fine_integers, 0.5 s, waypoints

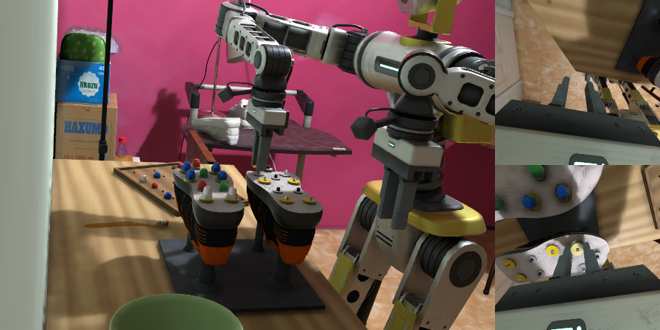R 351 -57 995, 0 0 -100, -13 -99 0, 22. L 330 359 1047, 0 0 -100, -14 -99 0, 30. Base. Camera 892 1043 1350, -41 -87 -28, -91 39 12
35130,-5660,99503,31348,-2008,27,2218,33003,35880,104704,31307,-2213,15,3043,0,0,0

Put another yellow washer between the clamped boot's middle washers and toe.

35130,-5660,98303,31340,-2026,30,1662,32971,35922,104737,31308,-2215,17,3043,-5,-1,-2
